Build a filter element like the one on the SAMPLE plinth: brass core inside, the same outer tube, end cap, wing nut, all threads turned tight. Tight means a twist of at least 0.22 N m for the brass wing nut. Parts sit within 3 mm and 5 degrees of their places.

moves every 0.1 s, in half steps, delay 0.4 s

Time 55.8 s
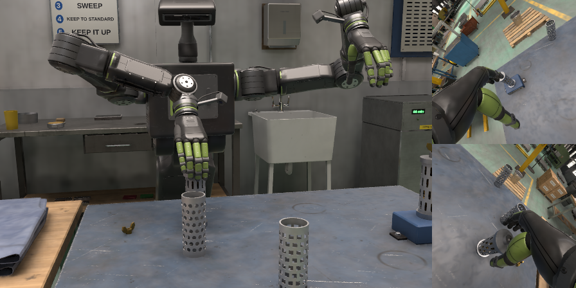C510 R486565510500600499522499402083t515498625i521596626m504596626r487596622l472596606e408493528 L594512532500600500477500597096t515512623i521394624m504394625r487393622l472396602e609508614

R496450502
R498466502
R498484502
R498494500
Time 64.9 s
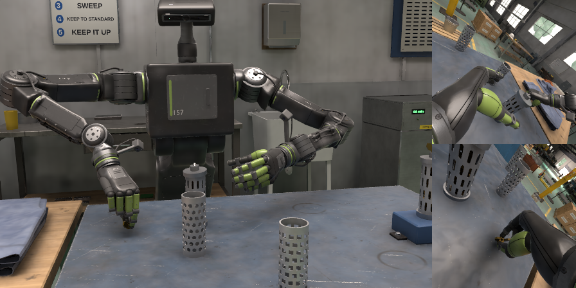C510 R444591499503600495561494421001t515535624i516559625m507544565r490541557l479541552e364514549 L509564512402521495495500600096t515512623i521394624m504394625r487393622l472396602e597553601

R596420528500490500500 L434514496
R598424530500490500500 L436510498
R594432530500490500500 L442506500
R590450530500488500500 L454502501
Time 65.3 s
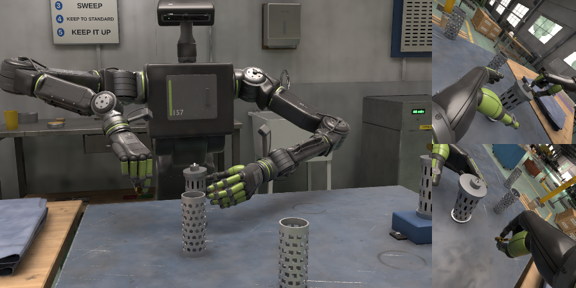C510 R454571502504600495565494424002t515535624i516559625m507545563r490541557l478542551e367504547 L493574511402520496496500600096t515512623i521394624m504394625r487393622l472396602e592554590

R569478524 L470500500
R535508514500496500500e533494484
R510518505
R500510502500498498500
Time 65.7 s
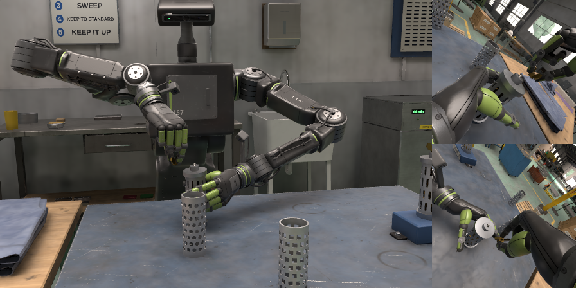C510 R475555507504600495571494430002t516535624i516559625m507546563r490543556l478542551e382493539 L479576510402520495495500600096t515512623i521394624m504394625r487393622l472396602e585546575

hold
hold
hold
Lt502494501i501499499m500511501r500507501
